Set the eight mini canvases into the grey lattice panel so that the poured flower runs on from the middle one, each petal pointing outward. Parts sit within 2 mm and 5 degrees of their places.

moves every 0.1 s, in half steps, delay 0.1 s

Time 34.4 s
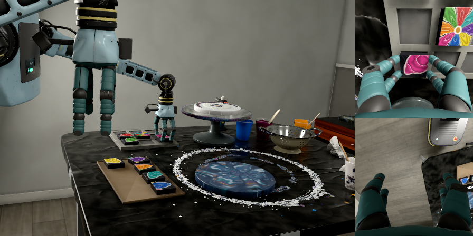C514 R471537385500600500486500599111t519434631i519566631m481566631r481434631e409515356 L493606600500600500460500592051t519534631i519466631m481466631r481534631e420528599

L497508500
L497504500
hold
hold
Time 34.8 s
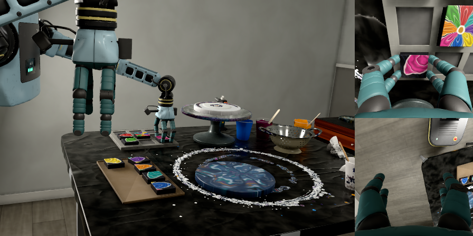C514 R471537385500600500486500599111t519434631i519566631m481566631r481434631e409515356 L493607599500600500461500592051t519534631i519466631m481466631r481534631e420529599

Lt500495500i500509499m500509499r500490499
Lt500498500i500503500m500503500r500497500
Lt500501500i500499500m500499500r500501500
Lt500503500i500497500m500497500r500503500
Lt500504500i500496500m500496500r500504500
Lm500496500
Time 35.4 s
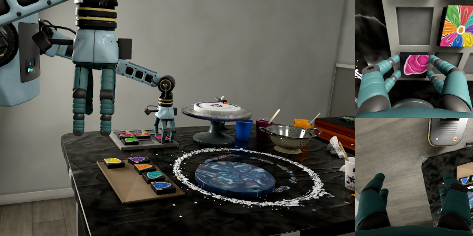C514 R471537385500600500486500599111t519434631i519566631m481566631r481434631e409515356 L493607599500600500460500592056t519536631i519464631m481465631r481536631e420529599

hold
Li500498500m500497500
Li500498500m500497500
L499494501i500498500
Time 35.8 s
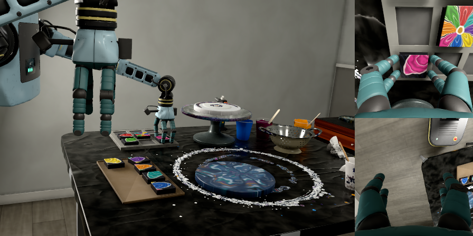C514 R471537385500600500486500599111t519434631i519566631m481566631r481434631e409515356 L493607599500600500461500592060t519539631i519462631m481462631r481538631e420529599

L497486500
L497472500
L497458497m500501500
L497450489499506499500m500501500
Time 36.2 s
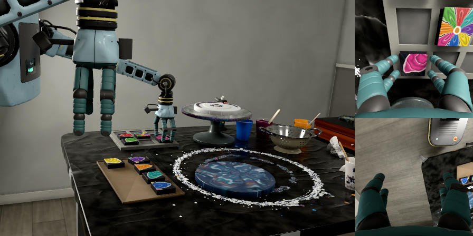C514 R471537385500600500486500599111t519434631i519566631m481566631r481434631e409515356 L493604599500600500461500592062t519539631i519461631m481460631r481538631e419527599

L496448475499514499500
L491458442500532500500
L485468410500550500500
L480482372500572500500
